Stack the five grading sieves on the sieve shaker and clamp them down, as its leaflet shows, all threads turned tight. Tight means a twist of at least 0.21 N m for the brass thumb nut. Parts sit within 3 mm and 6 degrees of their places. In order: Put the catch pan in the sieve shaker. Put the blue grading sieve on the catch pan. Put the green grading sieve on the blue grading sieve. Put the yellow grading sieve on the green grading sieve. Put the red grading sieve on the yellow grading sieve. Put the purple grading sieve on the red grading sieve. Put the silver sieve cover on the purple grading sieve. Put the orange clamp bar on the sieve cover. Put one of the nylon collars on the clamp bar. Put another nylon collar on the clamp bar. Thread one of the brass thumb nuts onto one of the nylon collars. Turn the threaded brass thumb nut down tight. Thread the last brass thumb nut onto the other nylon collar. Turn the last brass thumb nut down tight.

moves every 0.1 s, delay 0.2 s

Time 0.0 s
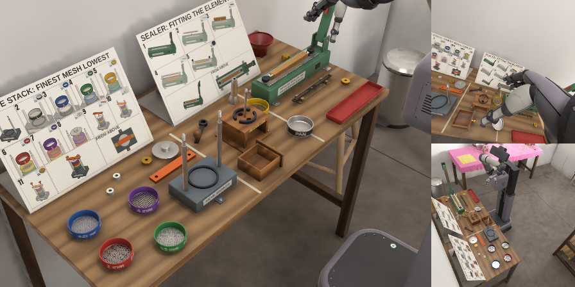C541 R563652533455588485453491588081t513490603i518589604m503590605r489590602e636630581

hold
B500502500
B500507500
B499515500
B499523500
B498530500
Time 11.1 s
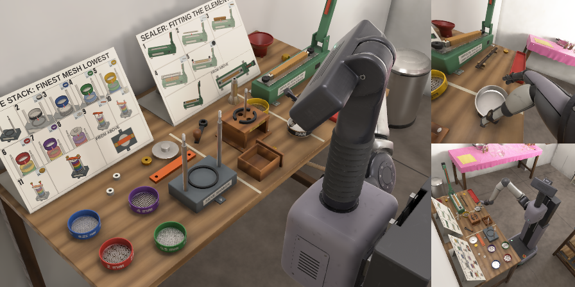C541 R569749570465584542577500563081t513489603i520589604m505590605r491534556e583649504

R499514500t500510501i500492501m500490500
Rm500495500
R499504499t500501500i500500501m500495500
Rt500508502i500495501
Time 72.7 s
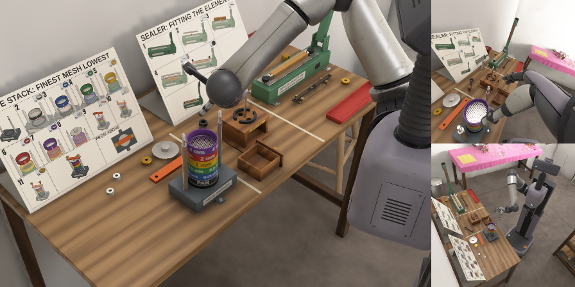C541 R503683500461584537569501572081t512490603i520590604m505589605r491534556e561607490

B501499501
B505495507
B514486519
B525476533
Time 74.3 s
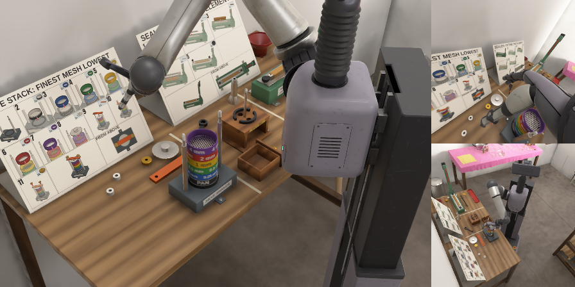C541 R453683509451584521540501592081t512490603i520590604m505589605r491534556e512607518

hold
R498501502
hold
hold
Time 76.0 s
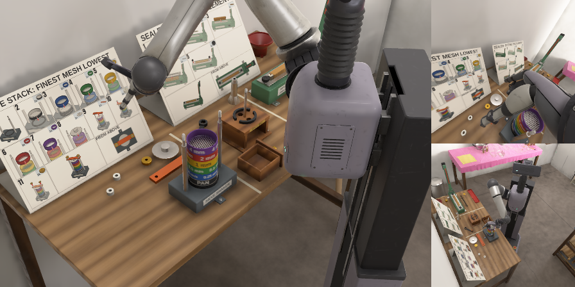C541 R454683508451584521540501591061t512490603i513589604m505537565r491534556e512607519

R503513507501508502500t500511501i500489501
R506527514502516503500t500512501i500489501
R509544523503523504500t500512500i500487500
R511556529504528505500t500511500i500487500
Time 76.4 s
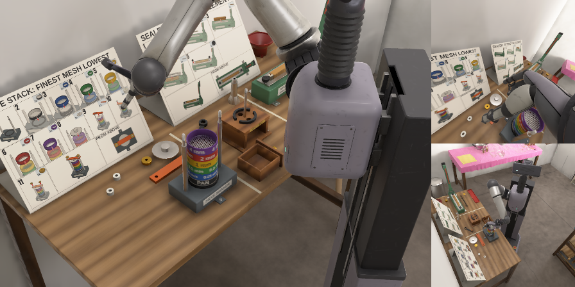C541 R454685510451584523544501590049t513497605i513581605m505536562r491534556e512607518

R513564533504532505500t500512500i500488500
R514567535505534505500t500505500i500496500
R513567536506536505500t501515498i501487498m500500498r500500498
R513568536507537505500t500502500i500498500m500501500r500501500
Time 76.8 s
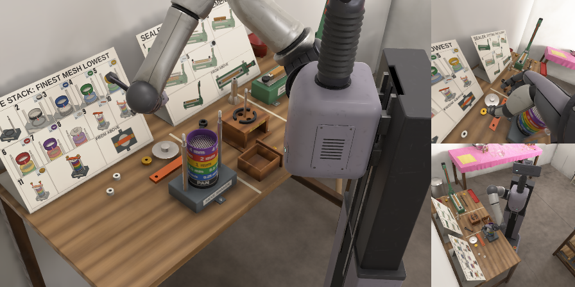C541 R458701519456580540568500573028t512511605i513566605m505536562r491534556e503615516

R512568535508536505500t500499500m500500501r500500501
R512569535509533504500t500497501m500500501r500500501
R511567533509529503500
R510564531508524502500
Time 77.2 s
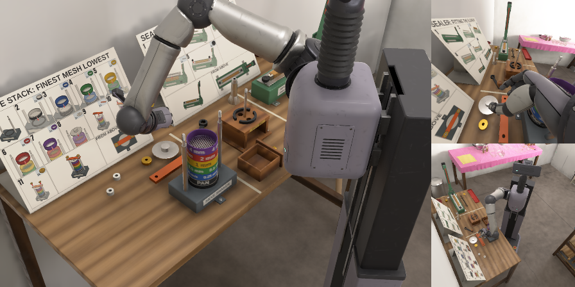C541 R462722531472575560591500542022t513515604i513563605m505537562r492534556e492631516

R508555526506519502500
R506543520504514501500
R504527512502509501500
hold
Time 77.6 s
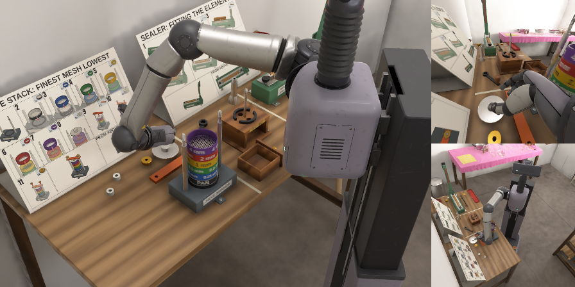C541 R465742541488569571599500517023t513515605i513564605m505537562r492534556e487652518

hold
hold
hold
R501500500
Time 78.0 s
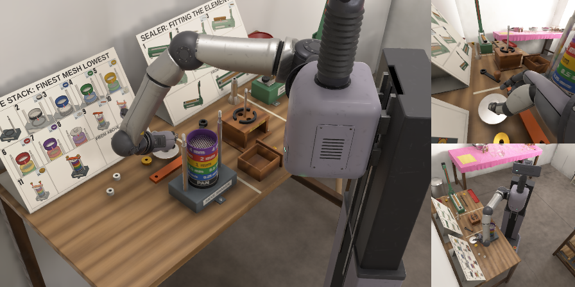C541 R465747543492568573599500511023t513515605i513564605m505537562r492534556e486659518

R500507503
R500514506
R500521508
R500524508
R501523505
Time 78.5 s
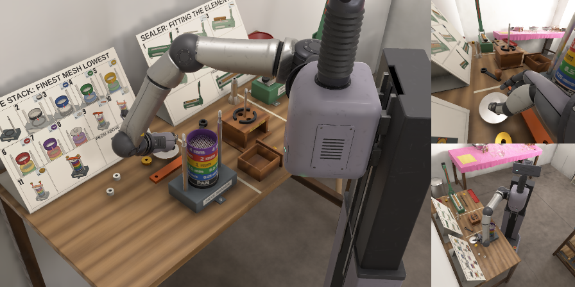C541 R465749544492568573599500511023t513515605i513564605m505537562r492534556e486661518

R501519502t500506500i500496500
R501513500501500501500t500507500i500490500
R500508499t500507499i500495500
R500504499t500506500i500495500
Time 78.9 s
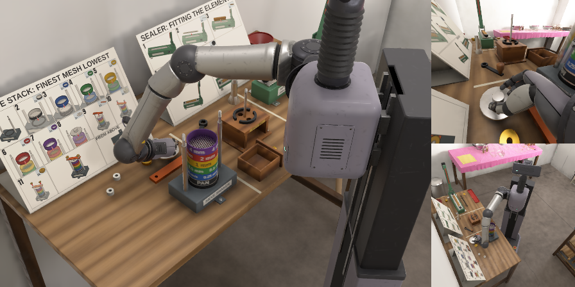C541 R465756546492568573599500511021t513516605i513563605m505537562r492534556e487668518

R501502499500500500500t500506499i501496499
R501501499t501512497i502487497m500500498r500500498
Rt501520493i503480493m500500497
Rt501520493i503480493r500500497
Rt501521492i503479492m500500497
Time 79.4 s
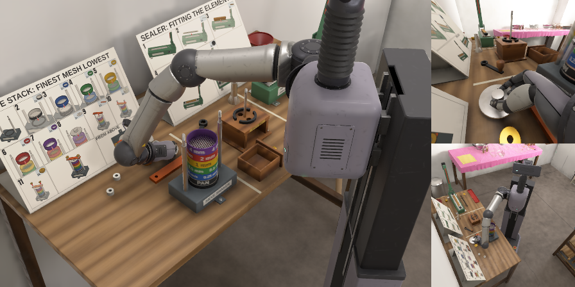C541 R465758546492567573599500511012t513522605i513557605m505536562r492534556e487670517

Rt500521493r500500498
Rm500500497r500500498
R501498500r500500498
R501490500
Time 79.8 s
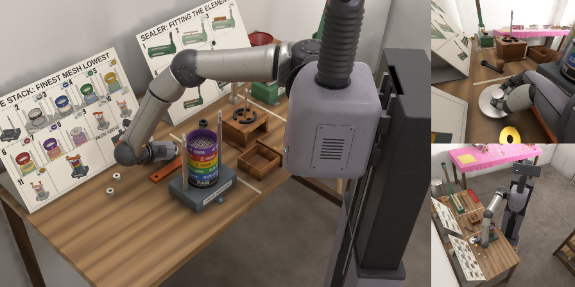C541 R465758546492568573599500511010t514523604i514556605m505537558r492534552e487671517

R501479499m500500498r500500498
R502464495
R505452491501499500500t504520493m500500498r500501498
R508442484500498500500
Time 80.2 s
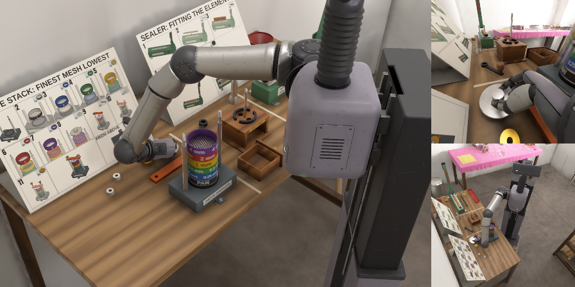C541 R465756546492568573599500511010t512524604i514556605m505537556r492534550e487668518

R511435479500497500500e506436500
R515432474500496500500m500501499r500501499
R518432471500495500500
R522434467501493500500
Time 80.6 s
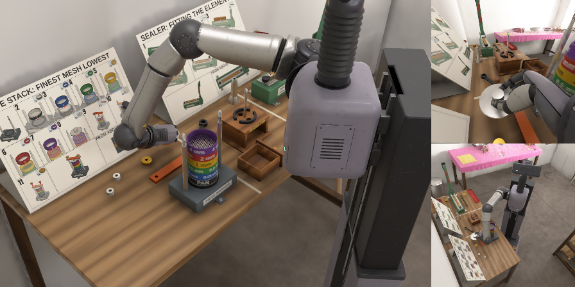C541 R467738541490568573599501513010t512524604i514556605m505537554r492535548e487652520

R526437464501491500500
R530443460501489500500
R534449456501487499500
R540459452501484499500
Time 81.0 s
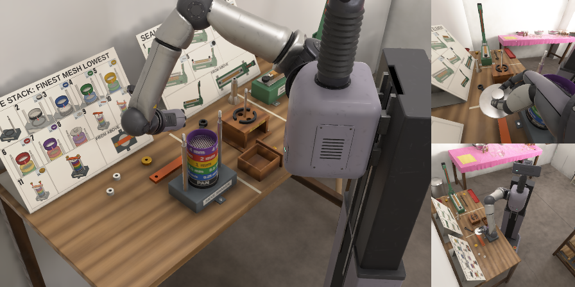C541 R473718532484568572598501521011t512524604i514556605m505538553r492536547e492633518

R544470451501481500500t505521493r500501499
R545486454501478500500
R542501460500477500500
R532512472500480499500
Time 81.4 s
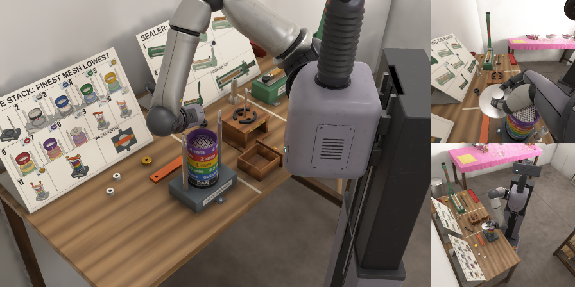C541 R485706517471567568592501538011t514523604i514556605m505538553r491536547e499619512

R520517484500484499500
R510514493500490499500
hold
hold
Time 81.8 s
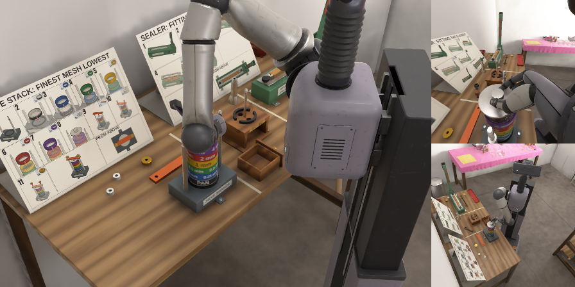C541 R494709509458567561582500557011t515523604i514556605m505538553r491537547e500617503

hold
hold
R501503499499500499500
R502506499499500498500
R502510499
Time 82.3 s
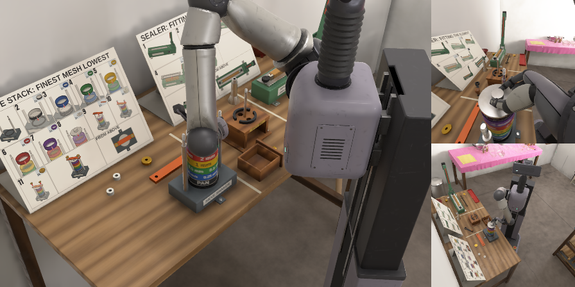C541 R494710508456567560581500559011t515523604i514556605m505538553r491537547e499618501

R501513500t501516495i501484495
R501511500500499499500t500505499i500494499
Rt500499500i500501500
R501503499t500498500i501502500
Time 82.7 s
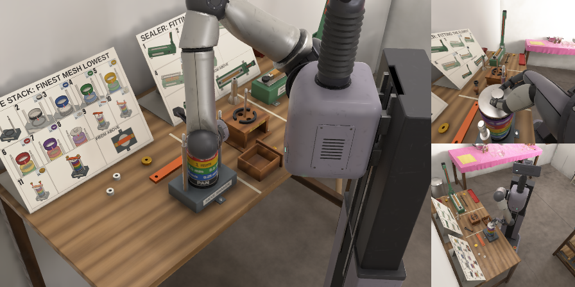C541 R495713508457569559581499559011t515523604i514556605m505538553r491537547e498620501

Rt500497500i501503500
Rt500496500i501504500
Rt498493500i499507500m500499504r500499504
Rt497493500i498507500m500500505
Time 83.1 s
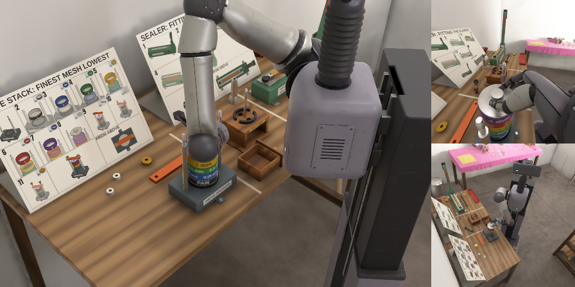C541 R495715508457569559580499560014t515521605i514558605m505538553r491537547e497622500

Rt496493500i498507500m500500505r500499504
Rt496495500i498505500m500500505r500499504
Rt496496500i498504500m500499504r500499504
R501500499t496497500i498503500r500499504
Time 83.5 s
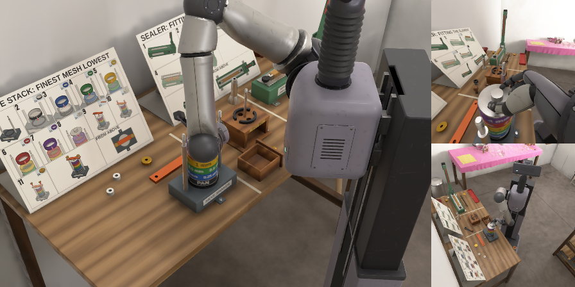C541 R495715508457569559580499560023t515515604i514564605m505537558r492535550e497622500

R504497495t497502500i499499500
R508493489t498508499i500493499r500499500
R513487483t500515498i501486498m500500498r500500497
R516482478t501517497i502484497m500500497
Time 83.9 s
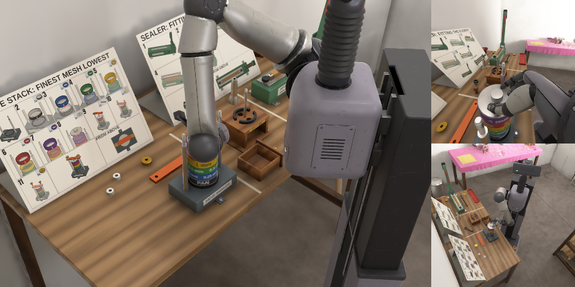C541 R495714508457569559580499560025t514513605i513566605m505536562r492534555e497621500

R516481478t500495501i500504501m500500501r500500501
R515484481m500500502r500500503
R510489487
Rm500501501
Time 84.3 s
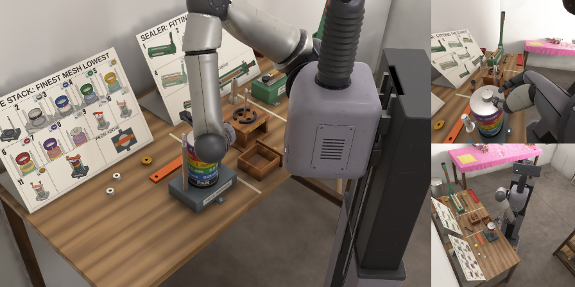C541 R499710502457569558580499560005t513527603i514553604m505536560r492534553e499619498

Rt500498500
hold
hold
hold
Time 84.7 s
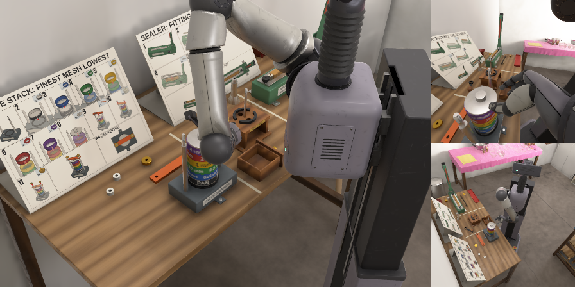C541 R501707499457569558580499560022t512516605i513563605m505537562r492534556e500618497

Ri500501500
Rt500497501i500504501m500500504
Rt500489501i502511501m499501517
Rt500482500i504519500m499518535
Rt501481499i505518499m500546537
Rt500484497i505514497m501545524
Rm501533508
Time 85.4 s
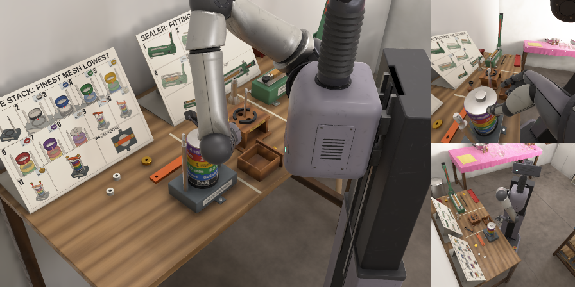C541 R501707499457569559580499560038t512506606i515575607m504539581r492534556e500618497

Ri502503499m501516500
hold
Rt500499500
hold
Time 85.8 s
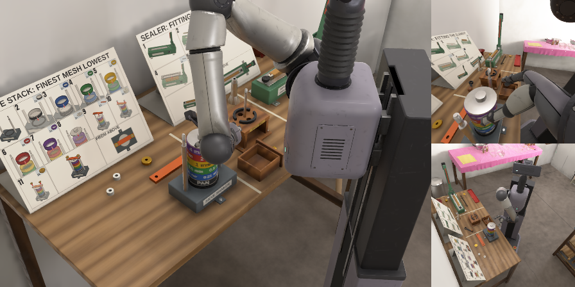C541 R501707499457569559580499560081t512491603i519586605m505586606r492534556e500618497

hold
hold
R499489509497504498500t500504501i500496500m500496500
R496479521494508496500t500512501i500488500m500488500
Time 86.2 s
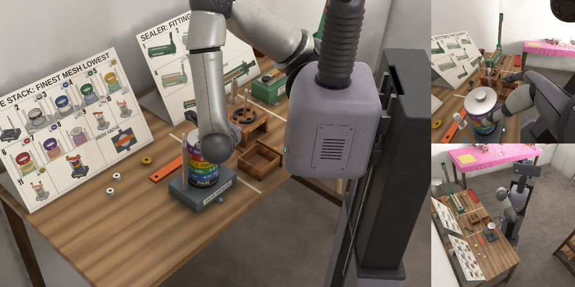C541 R501707499457569559580499560081t512489603i520588605m506589605r492534556e500618497

R489469538490514494500i500489500m500488500
R483467550486519493500t500512500i500493499m500488500
R475475555483523492500t500511500i500491499m500488500
R469488555482526492500t500513500i500489500m500488500
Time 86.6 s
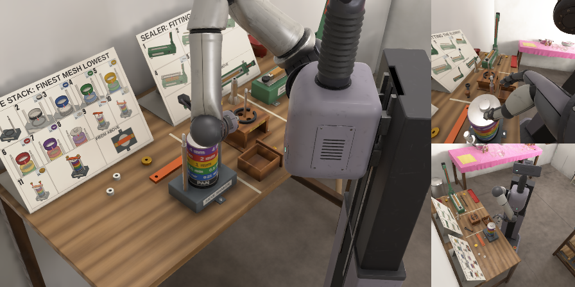C541 R500701506466574557585499552064t512501604i520576606m506578605r492534556e503614506

R462507551481529493500t500505500i500498500m500499500
R458524546481532495500t501511499i500496500m500496499r500500498
R458541539481535497500t500499500i500499500m500499500r500499500
R460553532482536499500t500506499i500494499m500494499r500500499
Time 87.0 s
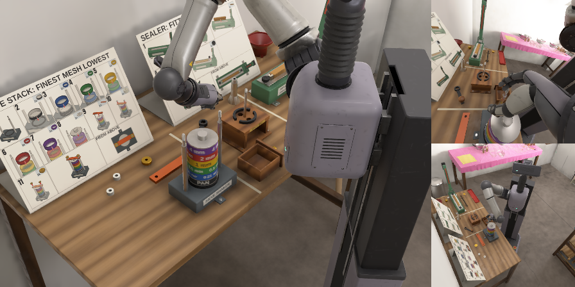C541 R491699522487587548596499527044t512512605i520568605m506568605r492534556e511613531

R464562523482536501500t500499500i500497500m500498500r500500501
R469567515483536503500t500506500i500497500m500498500
R475571508483537505500t500499501i500500501m500500501
R480573502484537507500
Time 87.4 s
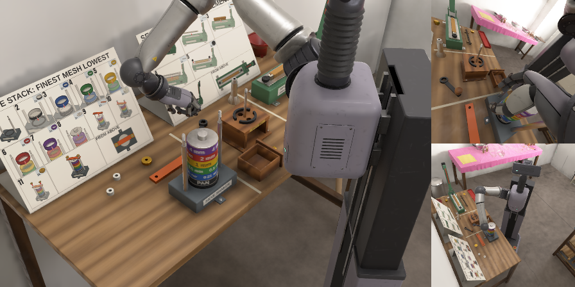C541 R479715531505595530599499489035t513516604i520564605m506564605r492534555e506627542

R486573498484536508500t500497500i500501500
R491570494486534509500
R495560493488530509500e508545519
R498548494491524508500e511538518
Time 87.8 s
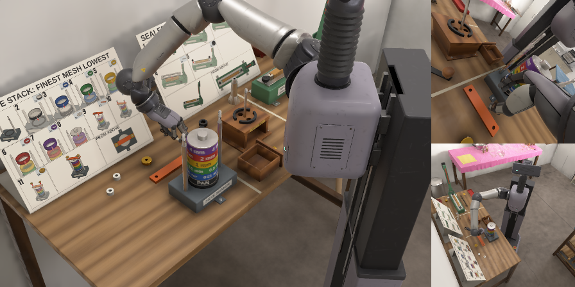C541 R473737532507599511588499452036t513515605i520564606m506564606r492534555e502645547

R499531495494516506500
hold
R500506497499504502500
hold
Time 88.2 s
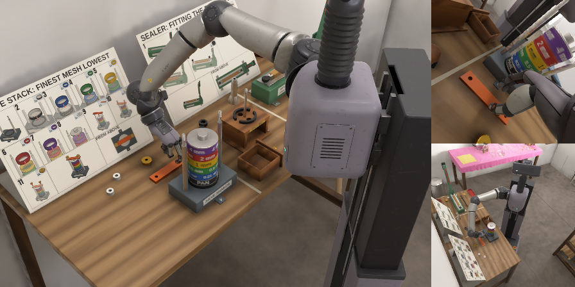C541 R472751530501600500574499433037t513515604i520564605m506564606r492534556e505657553

hold
R501500499
R501501499
R501508499
R501516499
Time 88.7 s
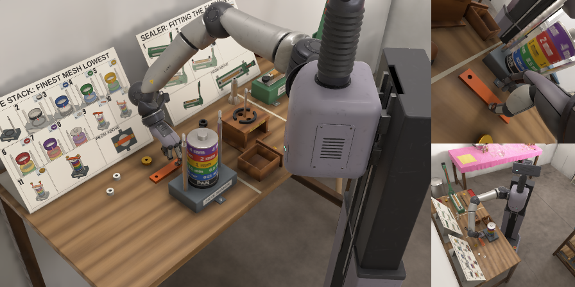C541 R472752530500600500572500431037t513515604i520564605m506564606r492534555e505658553

R501521499e496518496
R501522500t500504500i500496500m500495500e499520498
R501516500t500505500i500495500m500494500e501517500
Rt500505500i500495500m500494500
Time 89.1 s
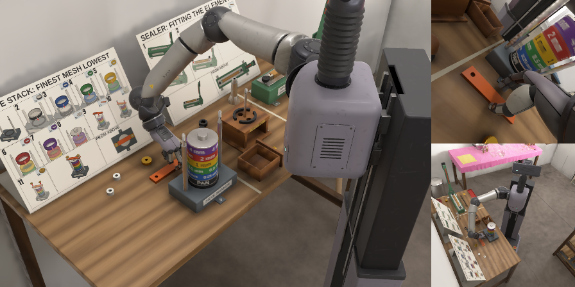C541 R472757530500600500572500431037t513515604i520564605m506564606r492534555e504661553

R500504499t500504500i500495500m500494500
Rt500504500i500495500m500494500
Rt500499500i500495500m500500499
Rt500503499i500499499m500498499
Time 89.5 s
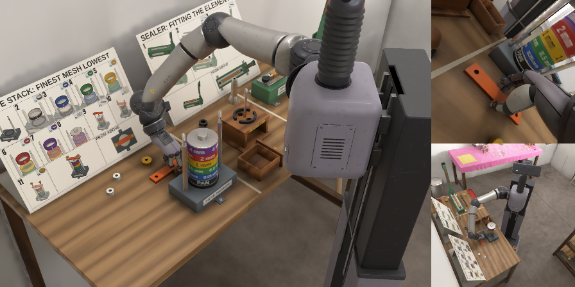C541 R472760530500600500572500431027t513519605i520559605m506558606r492534556e505665552

Rt500509498i500496499m499495498r500500498
Rt501515496i499493498m499492498
Rt501516496i499492498r500500497
hold
